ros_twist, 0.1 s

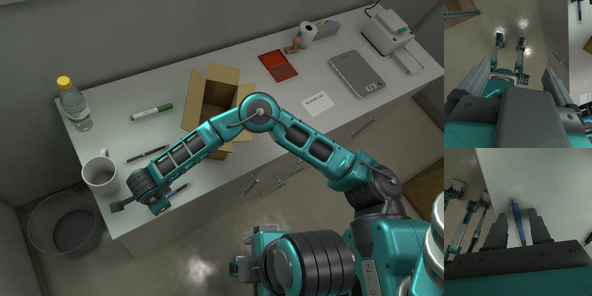R 518 -256 14, -14 -11 -99, 60 -80 0, 38. L 344 -48 355, 0 0 -100, 0 -100 0, 94. Camera 489 -23 851, -17 -44 -88, -98 0 18

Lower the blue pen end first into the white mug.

right_twist: {linear: {x: 0.000, y: 0.000, z: 0.000}, angular: {x: 0.00, y: 0.00, z: 0.00}}
right_gripper: {position: 0.000}
left_twist: {linear: {x: 0.000, y: 0.000, z: 0.000}, angular: {x: 0.00, y: 0.00, z: 0.00}}
left_gripper: {position: 0.094}
